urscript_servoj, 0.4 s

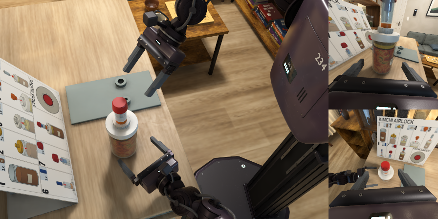R joints 106 56 -91 132 -62 -16 -46, 485 -84 314, 58 36 -73, 52 -86 0, 84. L joints 29 47 -75 99 8 8 -136, 495 0 80, 54 -81 -21, -83 -55 0, 110. Torso joints 801. Base. Camera 513 390 884, -12 -55 -83, -99 12 6
servoj([1.8422, 0.9793, -1.5928, 2.3022, -1.0801, -0.2876, -0.8104]) # right
rq_move(60) # right
servoj([0.5080, 0.8196, -1.3118, 1.7298, 0.1381, 0.1398, -2.3736]) # left
rq_move(0) # left
set_torso([0.801])
set_base([0.000, 0.000, 0.0000])

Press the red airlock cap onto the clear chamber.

servoj([1.8514, 0.9861, -1.5835, 2.3138, -1.0944, -0.2734, -0.7983]) # right
servoj([0.4940, 0.9033, -1.3016, 1.8096, 0.1429, 0.1432, -2.3600]) # left
set_base([0.000, 0.000, -0.0001])
